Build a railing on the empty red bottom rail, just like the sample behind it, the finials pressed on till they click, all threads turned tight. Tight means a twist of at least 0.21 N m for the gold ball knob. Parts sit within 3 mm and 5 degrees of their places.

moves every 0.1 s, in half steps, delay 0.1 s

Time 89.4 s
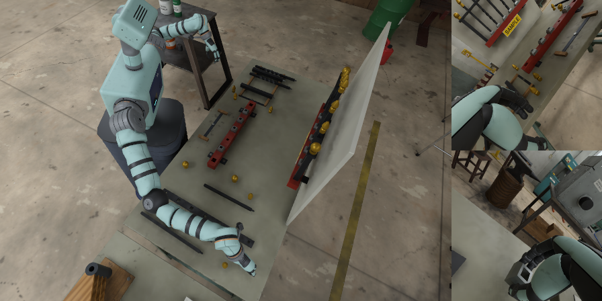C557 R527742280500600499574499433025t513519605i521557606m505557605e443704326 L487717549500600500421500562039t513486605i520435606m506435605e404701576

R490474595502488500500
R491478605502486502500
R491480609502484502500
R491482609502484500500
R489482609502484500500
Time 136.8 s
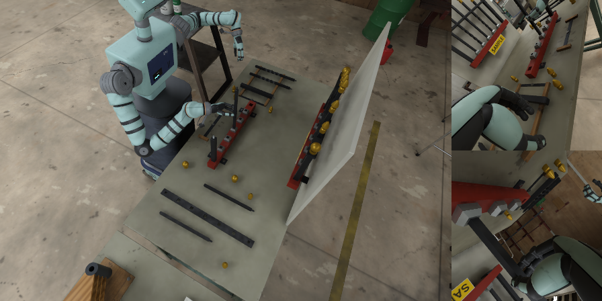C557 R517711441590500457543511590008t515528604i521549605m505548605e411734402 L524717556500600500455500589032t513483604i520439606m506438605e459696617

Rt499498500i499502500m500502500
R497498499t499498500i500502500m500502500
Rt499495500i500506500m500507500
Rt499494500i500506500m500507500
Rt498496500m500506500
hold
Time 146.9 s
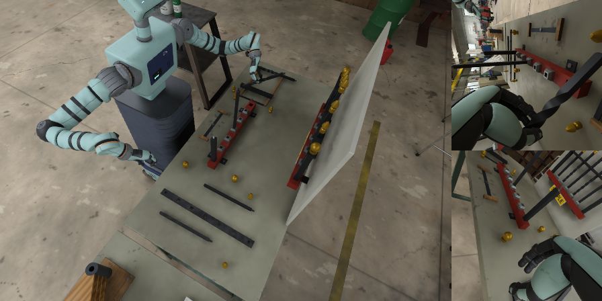C557 R424717371499600499599501512024t513521605i520557606m505558605e334688390 L551709496562572470548495587010t514474604i521451605m506450605e501716575

L447460419482502467500e487542441
L448462424482504467500e482544433
L450470427482504467500
L452478433482502467500
L456488440483502464500
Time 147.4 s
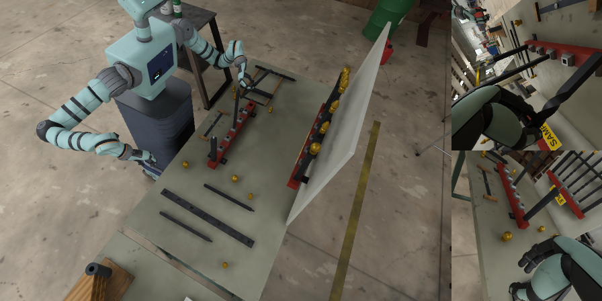C557 R424717371499600499599501512024t513521605i520557606m505558605e335688390 L538699474580543459548493587010t514474604i521451605m506450605e497727558

L457496446483502464500
L459500449484502466500e434546461
L463504452485502467500
L469510460486502474500
L475516470489502479500
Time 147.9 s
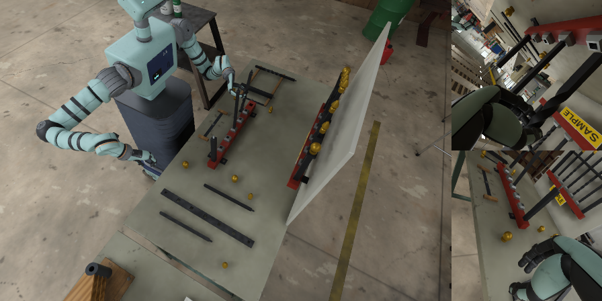C557 R424717371499600499599501512024t513521605i520557606m505558605e335688390 L528698458588509454547492588010t514473604i521451605m506450605e481739546

L485518485495502487500
L494514497497500495500
L496508502499500498500
hold
hold
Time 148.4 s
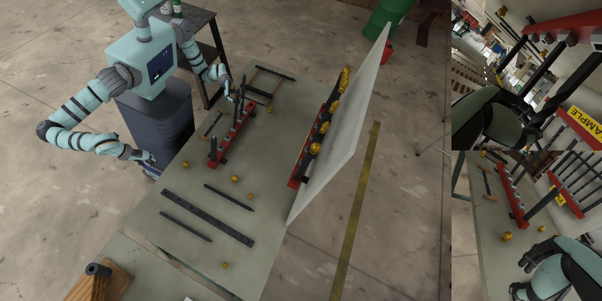C557 R424717371499600499599501512024t513521605i520557606m505558605e335688390 L525702455589500454546491588010t514473604i521451605m506450605e474742547

hold
hold
hold
L502496504
hold
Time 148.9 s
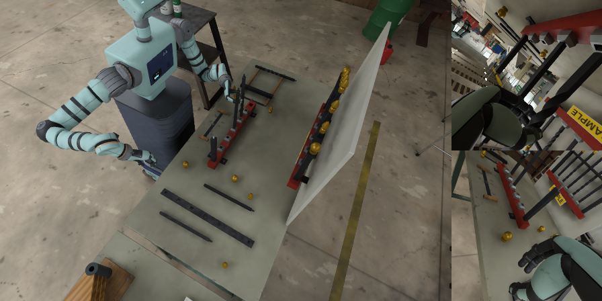C557 R424717371500600499599501512024t513521605i520557606m505558605e335688390 L525702455589500453546491588010t514473604i521451605m506450605e474742547

hold
hold
L500498504496502502500
L500500504491502505500
L500502504491502505500
L499502503491502505500
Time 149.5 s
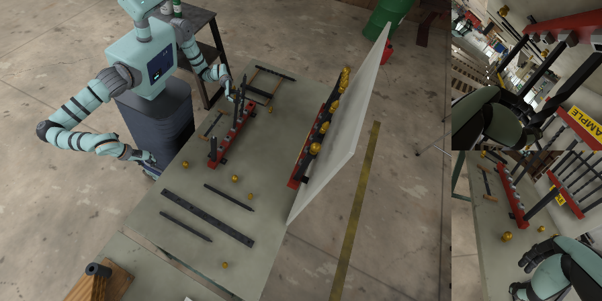C557 R424717371500600499599501512024t513521605i520557606m505558605e335688390 L526702455588500453547495588010t514473604i521451605m506450605e474742548

hold
L499496503
hold
hold
L499502503501500502500
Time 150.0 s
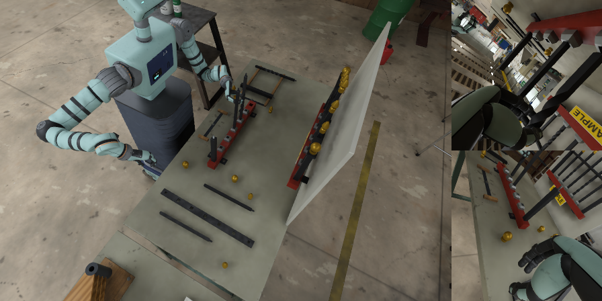C557 R424717371500600499599501512024t513521605i520557606m505558605e335688390 L526703455588500452548499588010t514473604i521451605m506450605e473742549

L499508503
L499512503e489504501
L497516504
L497524504
L499534503
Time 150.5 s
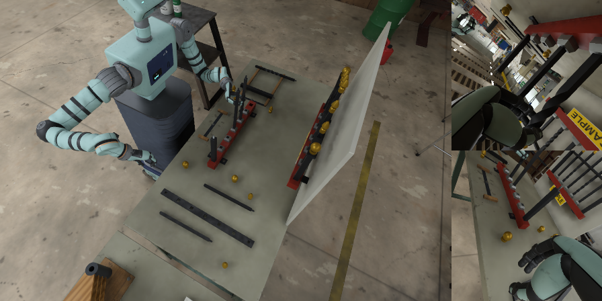C557 R424717371500600499599501512024t513521605i520557606m505558605e335688390 L526706455588501452548499588010t514473604i521451605m506450605e472743550

L499538503
L499536503
L499524503
L499514503
L499506503
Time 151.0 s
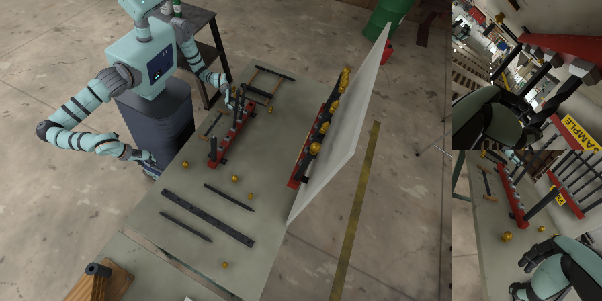C557 R424717371499600499599501512024t513521605i520557606m505558605e335688390 L526716455588501452548499588010t514473604i521451605m506450605e468744554

hold
hold
Lt501489497i499506498m500505498
Lt500496499i500502499m500502499
Lt500501500i500499500m500499500
Lt500501500i500499500m500499500
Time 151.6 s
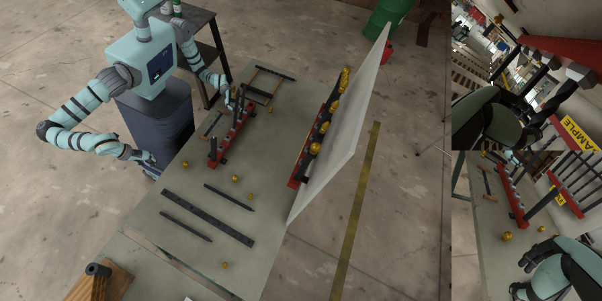C557 R424717371500600499599501512024t513521605i520557606m505558605e335688390 L526717455588501452548499588012t514474604i521450606m506450605e468744555

Lt500502500i500498500m500498500
Lt500502500i500498500m500498500
Lt500505500i500494500m500494500
Lt500503500i499494500
Lt499501500
Lt499500500
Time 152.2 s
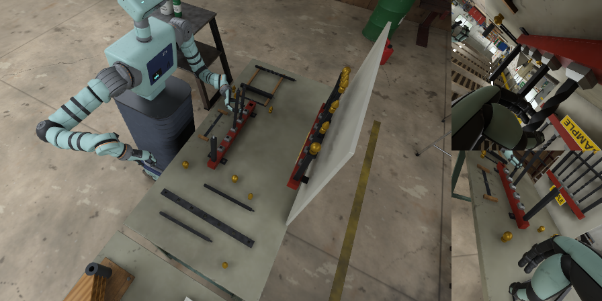C557 R424717371500600499599501512024t513521605i520557606m505558605e335688390 L526717455588501452548499588022t514479604i521444606m506444605e468744555

Lm499499500
hold
hold
hold
hold
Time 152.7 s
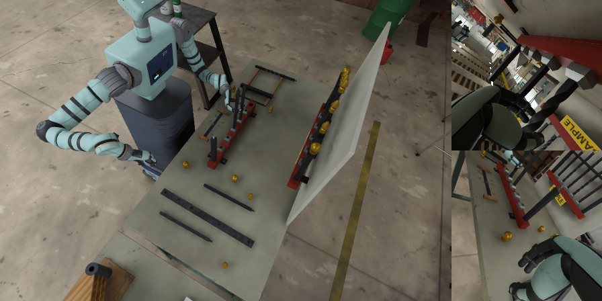C557 R424717371500600499599501512024t513521605i520557606m505558605e335688390 L526717455588501452548499588024t513479604i520442606m505442605e468744555

hold
hold
R509502500500496500500t500496500i500504500m500504500 L487498509
R520510494500492500500t500492500i500508500m500508500 L474498519e469508510
R535522490500482500500 L466500534500498504500
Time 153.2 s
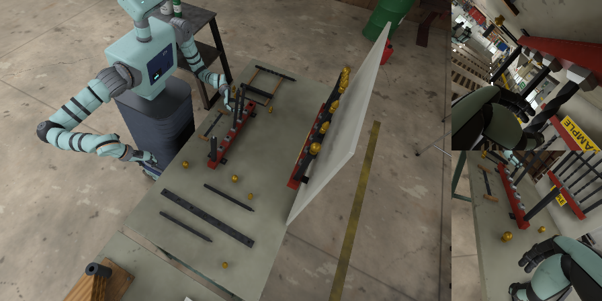C557 R425718371499600500599501515028t513519605i520560606m506560605e335688389 L524717456588501452548499588024t513479604i520442606m505442605e467744555

R551532484500474500500 L467504548501496511500
R563532482499470498500 L487510559503494519500
R571530484499468498500e577516454 L510518569504490525500
R576526489499466498500 L528524573505488531500
R578520492499466498500 L538526575506488536500e504490537
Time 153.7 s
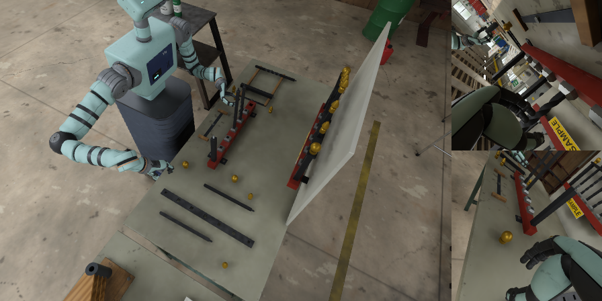C557 R444728365499600500590501543040t513513605i520565606m506566605e356690375 L522722473589520459541505591024t513479604i520442606m505442605e458744566

R579514494499466498500 L540526574506486536500
R580512496499466498500 L538524575505486534500
R580514498499466498500 L535522577505486534500
R581518499499466498500 L529518580505484534500e512480543
R581522499499466498500 L522514583503484535500e505478543
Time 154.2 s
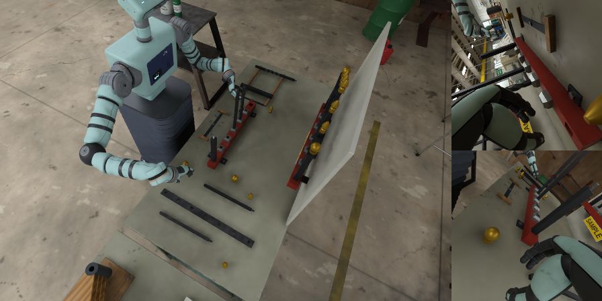C557 R463733363499600501574500567040t513513605i520565606m506566605e378695370 L531730492582548470528511595024t513479604i520442606m505442605e460740576

R582524501499466498500 L516508585503482535500e503474548
R578524501499468498500 L511506587502482533500e501470552
R569522502497472499500 L509506588502482533500e499466553
R549516503497480499500 L508504587502480533500e502462554
R531508504499488498500 L507498585501480531500e502458554
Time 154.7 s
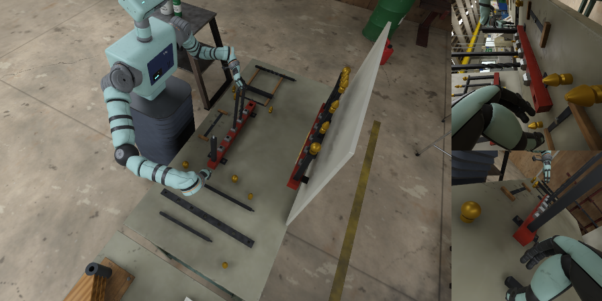C557 R484740363499600501551499586040t513513605i520565606m506566605e408700372 L535733516566573484507515599024t513479604i520442606m505442605e461732590

R514502504499494498500 L501490581501480531500e502454551
L494482578501480531500e500450550
L492476574501480531500e501444549
R498498501 L490474571501480531500e501440549
L487470568499478532500e498438547
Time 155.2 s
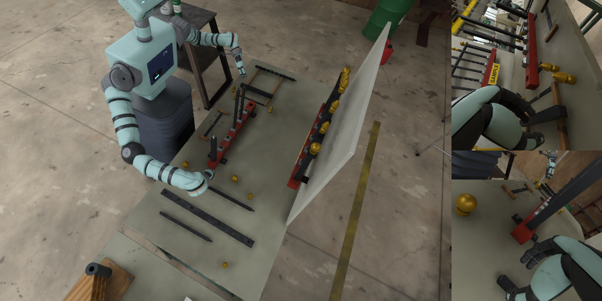C557 R487741363500600501548499588040t513513605i520565606m506566605e414699374 L534730538543590495484514598024t513479604i520442606m505442605e460719604

L484466563499478532500e498436542
L478462553499480532500e498432538
L472460545499482532500e497432533
L471462538501482531500e497434529
L473466530501484527500e496444522
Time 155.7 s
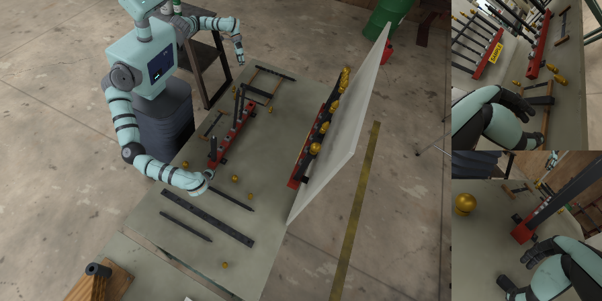C557 R487741363500600501548500588040t513513605i520565606m506566605e414700374 L527721553514599499462506592024t513479604i520442606m505442605e458701616

L479472520500490521500e497458515
L486482512500494513500e501478506
L492490506e501490502
Le501494502
hold
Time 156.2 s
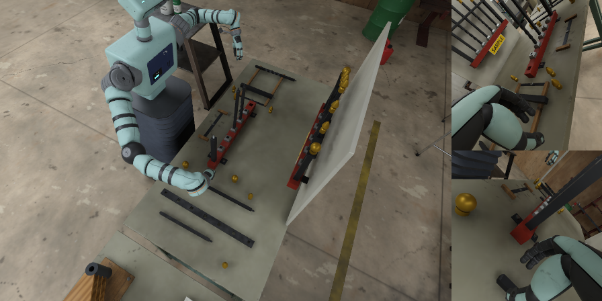C557 R487741363500600501548500588040t513513605i520565606m506566605e414699374 L523716557500600500455500589024t513479604i520442606m505442605e457692619

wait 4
L497498499
hold
hold
hold
B504500500
B516500499
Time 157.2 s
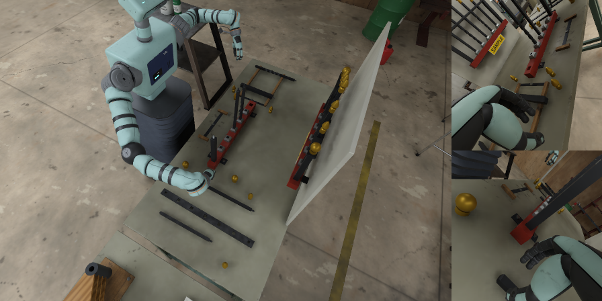C557 R487741363500600501548500588040t513513605i520565606m506566605e414700374 L523717557500600500455500589024t513479604i520442606m505442605e457691620

B531500499
B543500499
B548499499
B545499498
B535500499
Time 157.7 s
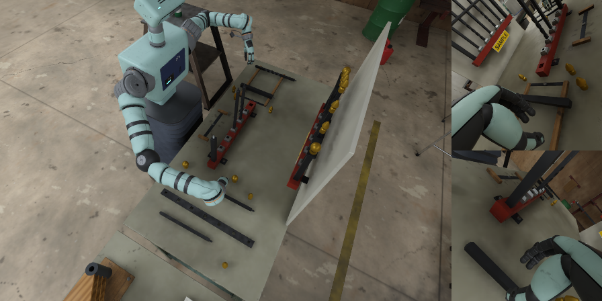C557 R505742353499600501548500588040t513513605i520565606m506566605e430700365 L542717546500600500455500590024t513479604i520442606m505442605e473691611

L483492507 B520500499
hold
hold
hold
hold
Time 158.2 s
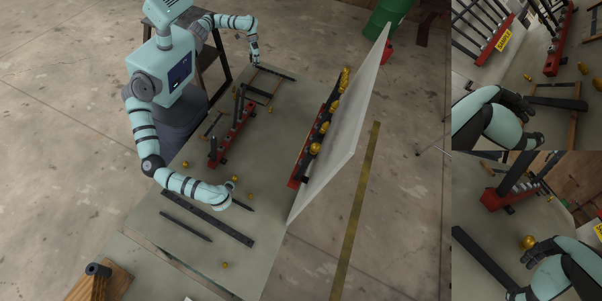C557 R509740350500600500549500587040t513513605i520565606m506566605e436700360 L546716544501600500456501590024t513479604i520442606m505442605e481692606

hold
hold
hold
hold
hold
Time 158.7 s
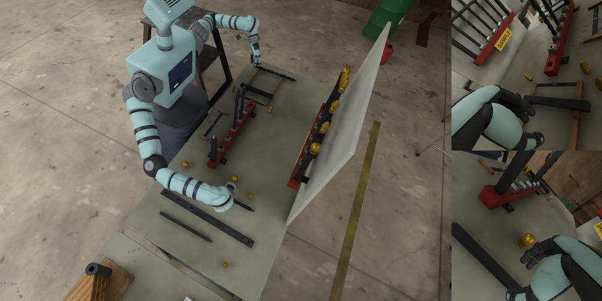C557 R510741349500600501549500587040t513513605i520565606m506566605e437700360 L547717543500600500456500590024t513479604i520442606m505442605e482691606

hold
R499510498t500506500i500494500m500495500
R498522496500498500500
R497530499m500495500
R496530500t500505499i500497499m500498499
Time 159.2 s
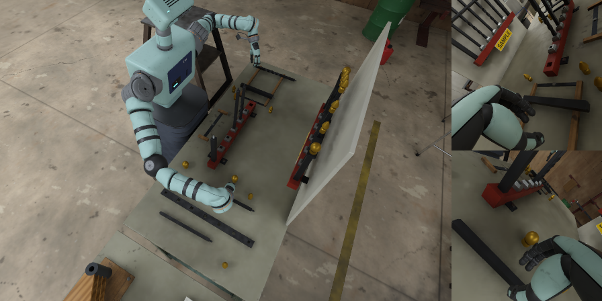C557 R510745349500600501548500588031t513518605i520560606m505562605e438701361 L547717543500600500456500590024t513479604i520442606m505442605e482691606

R496520502t500501500i500499500m500499500
R498510501
R497504499i500501500
hold
hold
Rt500504500i500495500m500495500
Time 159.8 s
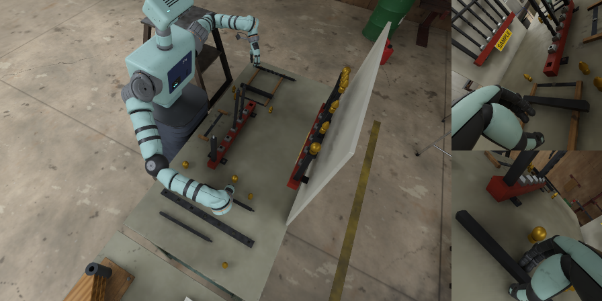C557 R510749349500600501548500588028t513520604i520559605m505560605e439703362 L547717543500600500456500590024t513479604i520442606m505442605e482691606

Ri500496500
Rt500505500i500495500m500495500
Rt500505500i500495500m500495500
Ri500495500m500495500
Rt500505500i500495500m500495500
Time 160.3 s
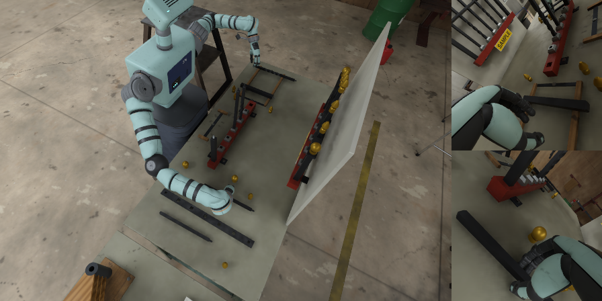C557 R510749349500600500548500588017t513524605i520553605m505553605e438703362 L547717543500600500456500590024t513479604i520442606m505442605e482691606

Rt500505500i499500500m500499500
Rt500506500i500501500m500501500
Rt500506500
Rt500507500
Rt500506498i500498499m500497499
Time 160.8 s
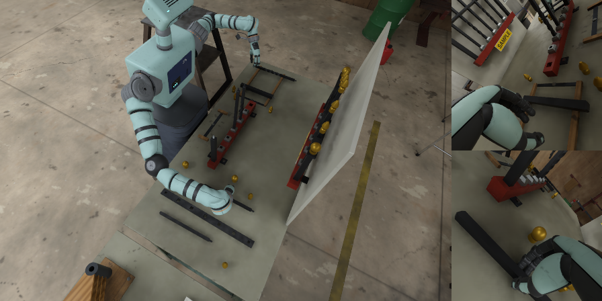C557 R510749349500600500548500588011t513529606i520552605m506552606e438703362 L547717543500600500456500590024t513479604i520442606m505442605e482691606

Rt501513495i499494498m500494497
Rt502519492i498491497m499490496
Rt502521491i498490497m499490496
hold
hold
Rt503519492
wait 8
R498490501
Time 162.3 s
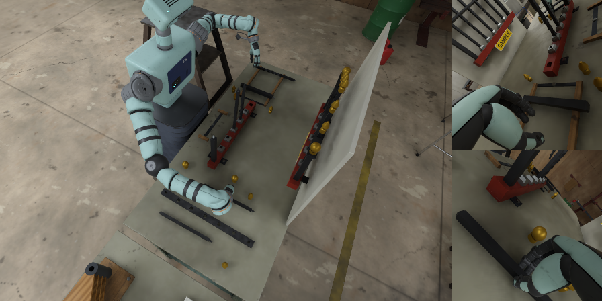C557 R510749349500600500548500588007t513531604i519550605m505550605e439703362 L547717543500600500456500590024t513479604i520442606m505442605e482691606

R499480503
R504458507
R510440515499500498500
R522424527
R532416537
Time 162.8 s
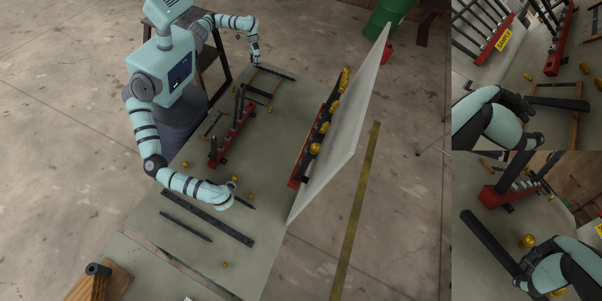C557 R512740351500600500548500588007t514531604i519551605m505550605e438700361 L547717543500600500456500590024t513479604i520442606m505442605e482691606

R537414543
R540412549
R541410550499500498500
R541410550
R533410548498500492500
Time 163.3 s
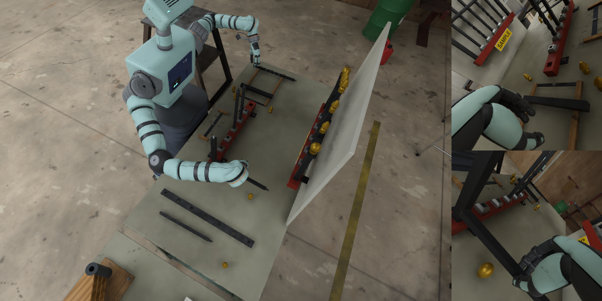C557 R523716364501600499548501588007t514531604i519551605m505550605e445690360 L547717543500600500456500590024t513479604i520442606m505442605e482691606

R526406547495498487500
R513402545489498481500
R502400545487498475500
R495398541484498470500
R493398541483498468500
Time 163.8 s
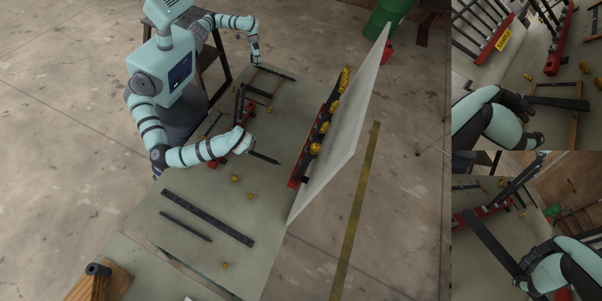C557 R529690376517598489547501588007t514531604i519551605m505550605e449680359 L547717543500600500456500590024t513479604i520442606m505442605e482691606

R491400542483498468500
R493400541483498468500e504474500
R493400541483498468500
R493402541483498468500
R493406538482498471500
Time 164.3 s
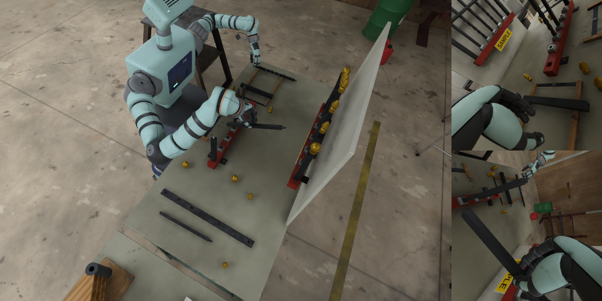C557 R528663387546585473546503589007t514531604i519551605m505550605e448672358 L547717543500600500456500590024t513479604i520442606m505442605e482691606

R493416533483498473500
R494440526489498481500
R495462516495498487500
R496480505
R496492500499500498500
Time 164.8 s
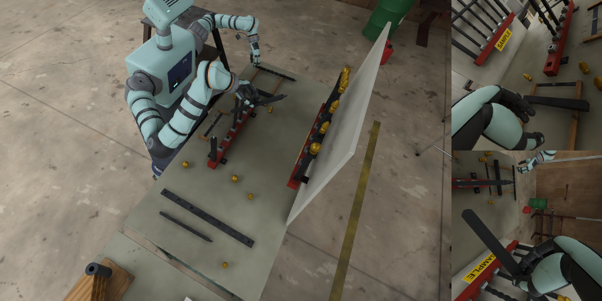C557 R528646394561571465546504589007t514531604i519551605m505550605e451663359 L547717543500600500456500590024t513479604i520442606m505442605e482691606

hold
hold
hold
B494506500
B482515500
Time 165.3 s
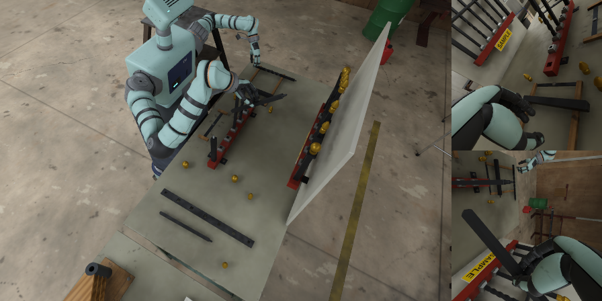C557 R528646394561571465546504589007t514531604i519551605m505550605e451663359 L547717543500600500456500590024t513479604i520442606m505442605e482691606

B471524500
B463531501
B459534501
B460533501
B466529500
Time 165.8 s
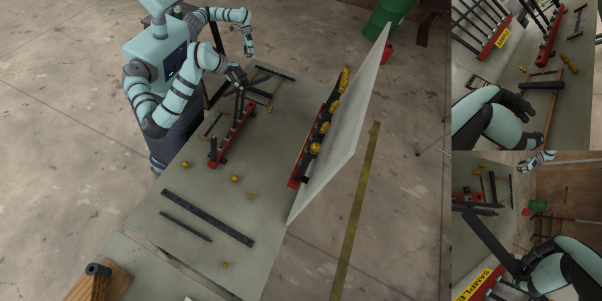C557 R519645418561571465546505589007t514531604i519551605m505550605e443663379 L537717567501600500455501590024t513479604i520442606m505442605e473692626

B475522500
B487511500
hold
hold
hold
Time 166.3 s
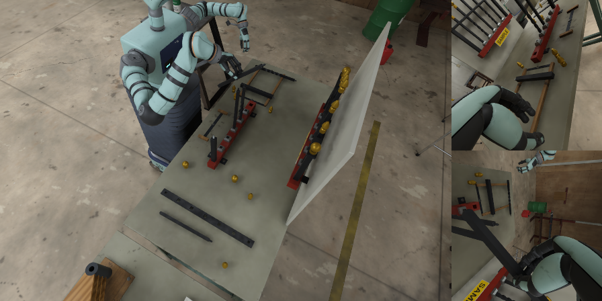C557 R515646427561571465546504589007t514531604i519551605m505550605e437664392 L534717577501600500456500590024t513479604i520442606m505442605e469691639

hold
R493490513
hold
hold
hold
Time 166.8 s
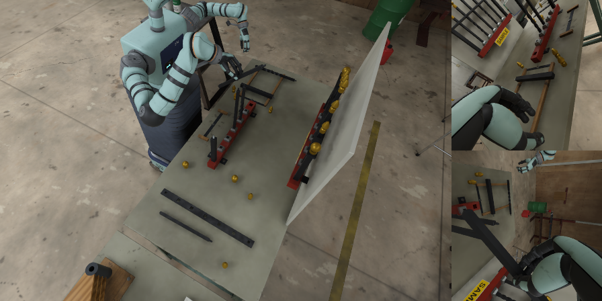C557 R515646428561571465546505589007t514531604i519551605m505550605e438663392 L534717577500600500456500590024t513479604i520442606m505442605e468691639

hold
R496496500
R495496512497500495500
R497498524495500491500
R499502539491498484500
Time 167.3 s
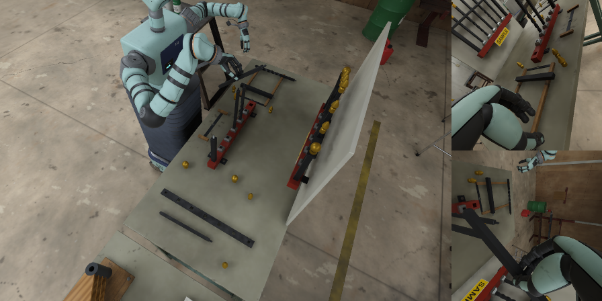C557 R516646428563569464546505589007t514531604i519551605m505550605e438663392 L534717576500600500456500590024t513479604i520442606m505442605e469691639

R502506554488498477500
R505510563484498475500
R506516570483498473500
R509530570486498474500e536544524
R512544568488498477500e539558529
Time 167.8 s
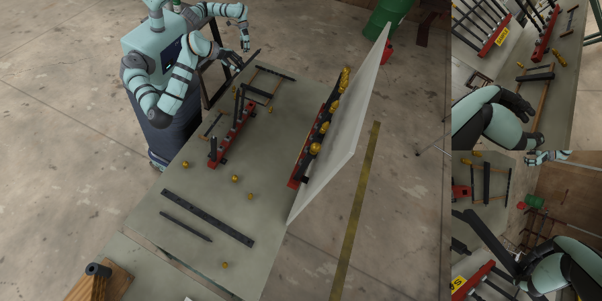C557 R518650444576548457546506589007t514531604i519551605m505550605e443669395 L534717576500600500456500590024t513479604i520442606m505442605e469691639

R517556566489498479500
R521566564489498481500
R520572562488498482500
R520572562488498482500
R521572564490498482500
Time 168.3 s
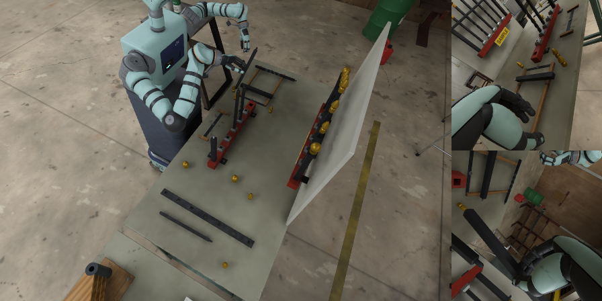C557 R525667462584528454546508588007t515531604i519551605m505550605e453687405 L534717576500600500456500590024t513479604i520442606m505442605e469691639

R520574562490498482500
R520574553489498483500
R519574540489498483500
R517576514491498484500
R512578489492500486500
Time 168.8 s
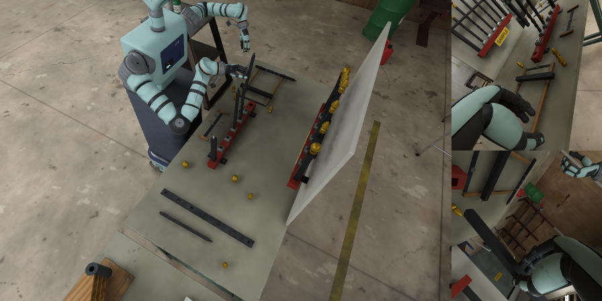C557 R531687477588510453546508588007t515531604i519551605m505550605e454705416 L534717577500600500456500590024t513479604i520442606m505442605e469691639

R505572472493500490500
R502562467494498494500
R499542478
R499522489499500498500
R498508496
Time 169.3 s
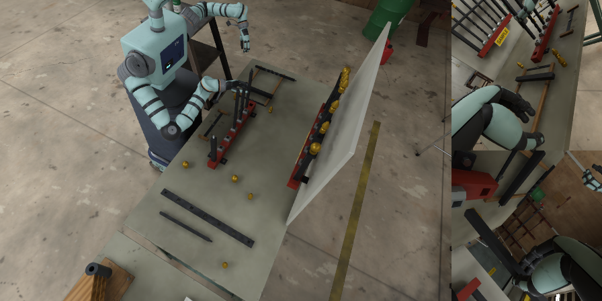C557 R533703471588501453546509588007t515531604i519551605m505550605e444714413 L534717576500600500456500590024t513479604i520442606m505442605e469691639

R497500499
hold
hold
R498500496499494503500
R497506495497490504500
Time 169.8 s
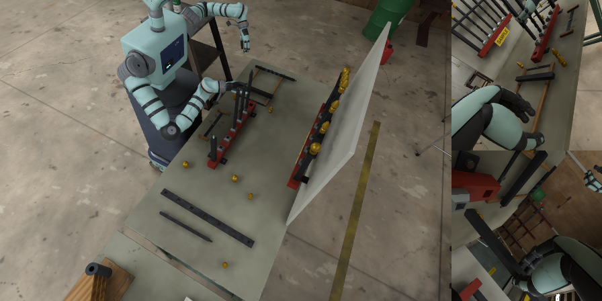C557 R533705471589501454546509588007t515531604i519551605m505550605e443714413 L534717576500600500456500590024t513479604i520442606m505442605e469691639

R497508495496494502500
R498510496498498501500
R497514499
R497520499
R496528500
